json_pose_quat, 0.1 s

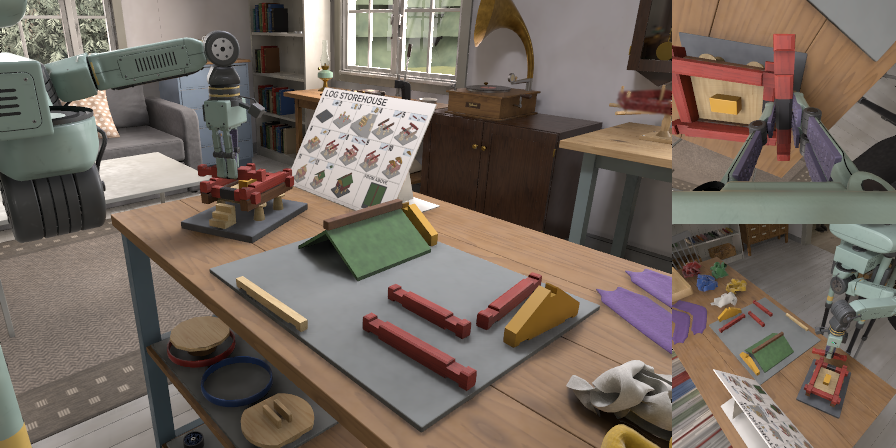R 615 255 952, 0 -1 -100, -84 -55 0, 19. Base. Camera 112 -749 1253, 58 73 -37, 78 -62 0
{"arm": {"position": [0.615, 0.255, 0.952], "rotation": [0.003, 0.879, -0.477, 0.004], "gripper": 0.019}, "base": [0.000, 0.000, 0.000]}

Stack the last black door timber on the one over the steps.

{"arm": {"position": [0.623, 0.283, 0.952], "rotation": [-0.002, 0.853, -0.522, 0.000], "gripper": 0.009}}
